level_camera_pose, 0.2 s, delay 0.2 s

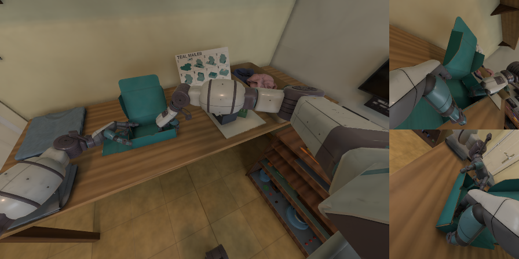R -144 565 488, 7 98 20, -96 12 -24, 30, tips 20 20 153, 23 85 154, 9 55 87. L -329 527 433, 94 33 3, 5 -5 -100, 78, tips 21 6 154, 21 -130 152, 8 -55 93. Base. Camera 592, 0 75 66, 100 0 0
R464641372507598520404512476030t500500500i500500500m500500500 L418632358594533503505495400078t500500500i500500500m500500500 B500500500

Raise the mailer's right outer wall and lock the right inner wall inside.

R465640376517596523407523472000t504537492i504476493m500500493 L417636358595531502505489401064t500497500i490498496m499499501
